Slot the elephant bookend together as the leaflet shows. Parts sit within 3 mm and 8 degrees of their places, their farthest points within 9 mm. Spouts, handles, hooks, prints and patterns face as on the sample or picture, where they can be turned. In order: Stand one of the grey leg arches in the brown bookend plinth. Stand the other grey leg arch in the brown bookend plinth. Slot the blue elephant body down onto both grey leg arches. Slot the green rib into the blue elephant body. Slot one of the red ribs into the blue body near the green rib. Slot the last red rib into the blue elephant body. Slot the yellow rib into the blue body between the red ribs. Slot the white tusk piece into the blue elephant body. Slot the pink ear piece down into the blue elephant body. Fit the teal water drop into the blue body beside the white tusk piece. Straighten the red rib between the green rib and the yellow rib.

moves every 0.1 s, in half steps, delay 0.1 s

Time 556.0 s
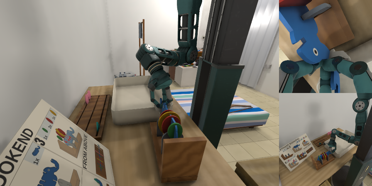C525 R524573369516598490447517583001t500487653i502501647m490506655e562526422

R505518503i505503506
R504502501
R503488497t500501500i506503506
R501488496i504502505
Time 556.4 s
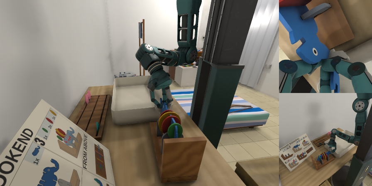C525 R525572369517598491447517583001t500487653i503502649m490506655e562527422

Rt500504498i501501501m509495495
Rt500514493i488493492m520488487
Rt500522487i478487482m530483477
R500498500t500522486i475486478m532482473
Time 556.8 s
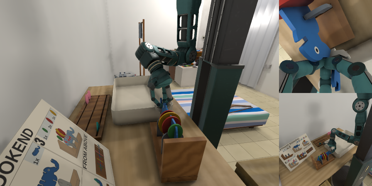C525 R525571369518598492447517583000t500492651i504502651m494503653e561527422

R500490500t500520487i475486479m531482474
R500482500
R500472500t500514492i482490486m524486482
R500464500t500507496i490494493m516491489
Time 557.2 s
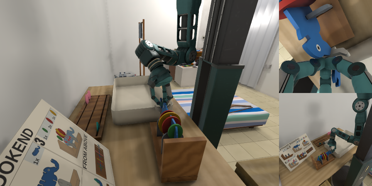C525 R525567369518598492447517583000t500492651i504503651m494503653e561527422

R500468500t500500499i498499498m507496495
R500476500t500498500i500500499m504497497
R500488500
R500496500
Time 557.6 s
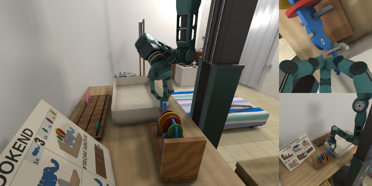C525 R525562369518598492447517583000t500490651i506504651m493504653e559527421

Rt500498501i504502502m500500499
Rt500501501i501501502
R500498500t500496501i507504501m492504499
R498484501t500491500i510506500m488507500
R493472504500502500500t500485500i514508500m484509500
